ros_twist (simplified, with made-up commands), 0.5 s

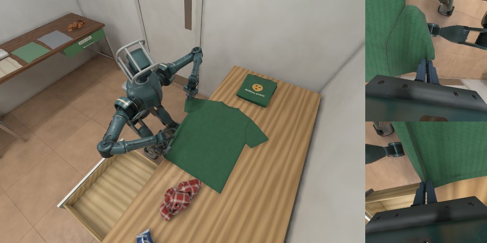R 391 -276 840, -3 0 -100, 100 0 -3, 5. L 279 225 880, -17 0 -99, -99 1 17, 5. Base. Camera 790 -587 1902, -34 46 -82, 84 55 -4

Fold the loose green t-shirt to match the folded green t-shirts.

right_twist: {linear: {x: 0.029, y: 0.000, z: 0.045}, angular: {x: -0.01, y: 0.19, z: 0.00}}
right_gripper: {position: 0.007}
left_twist: {linear: {x: 0.068, y: -0.001, z: 0.088}, angular: {x: 0.01, y: 0.07, z: 0.01}}
left_gripper: {position: 0.007}
cmd_vel: {linear: {x: 0.000, y: 0.000}, angular: {z: 0.000}}
